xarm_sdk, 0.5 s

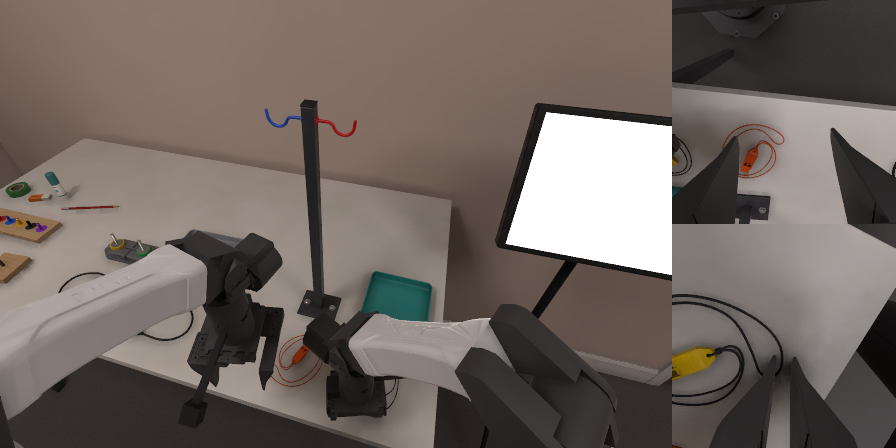R 293 -52 12, -2 -2 -100, -99 -10 2, 13. L 268 180 147, 3 1 -100, -1 100 1, 75. Head 5 42. Camera 37 7 713, 74 6 -68, 8 -100 0
right.set_servo_cartesian([293.2, -51.9, 12.2, 178.8, -1.0, -84.3])
right.set_gripper_position(147)
left.set_servo_cartesian([268.2, 180.1, 146.8, 179.7, 1.9, -179.2])
left.set_gripper_position(850)
head.move(4.7, 42.5)

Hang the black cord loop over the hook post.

right.set_servo_cartesian([295.8, -51.7, 12.1, 179.5, -1.1, -84.3])
right.set_gripper_position(89)
left.set_servo_cartesian([268.5, 180.0, 146.8, 179.7, 2.0, -179.2])
